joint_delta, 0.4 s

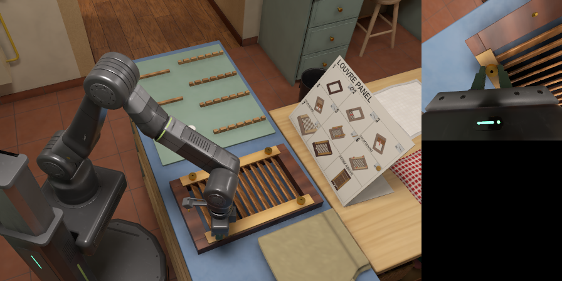R joints 91 40 82 0 58 163, -16 -519 939, 0 0 -100, 96 27 0, 25. Torso joints 451. Base. Camera -555 -634 2001, 62 16 -76, 26 -97 0

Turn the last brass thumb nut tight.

R500500501500501530515 B500500500
